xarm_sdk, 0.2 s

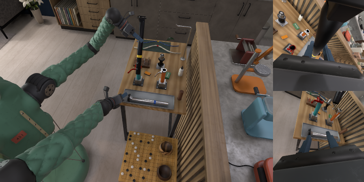R 533 411 201, 11 86 -49, 77 24 59, 50. L 543 691 432, 77 11 -63, 51 -71 48, 31. Camera 855 -146 1051, -23 58 -78, 93 38 0
right.set_servo_cartesian([532.6, 411.4, 201.1, 129.9, -39.6, 144.5])
right.set_gripper_position(389)
left.set_servo_cartesian([543.1, 690.6, 431.6, 142.7, -37.2, 60.0])
left.set_gripper_position(241)

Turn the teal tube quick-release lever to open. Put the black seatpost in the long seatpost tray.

right.set_servo_cartesian([539.8, 388.6, 206.5, 138.1, -41.8, 135.1])
left.set_servo_cartesian([551.4, 679.3, 419.1, 137.7, -27.2, 73.7])
left.set_gripper_position(2)
